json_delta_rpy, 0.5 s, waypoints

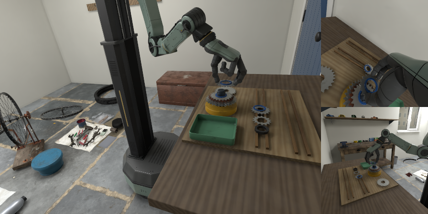R 537 -283 994, 0 0 -100, 99 -10 0, 53, tips 20 20 149, 31 91 150, 8 92 150, -14 52 68. Base. Camera 598 -1046 1298, -38 79 -48, 92 37 -12

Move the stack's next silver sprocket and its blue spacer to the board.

{"arm": {"position": {"x": 116.5, "y": 65.2, "z": -25.2}, "rotation": {"roll": 0.0, "pitch": 0.1, "yaw": 0.0}, "grip": 0.33, "thumb": {"thumb_x": 0.8, "thumb_y": 16.8, "thumb_z": -2.9}, "index": {"index_x": -0.9, "index_y": -8.1, "index_z": -1.1}, "middle": {"middle_x": 0.1, "middle_y": -9.0, "middle_z": -2.7}, "ring": {"ring_x": 0.0, "ring_y": -0.7, "ring_z": 0.0}}}
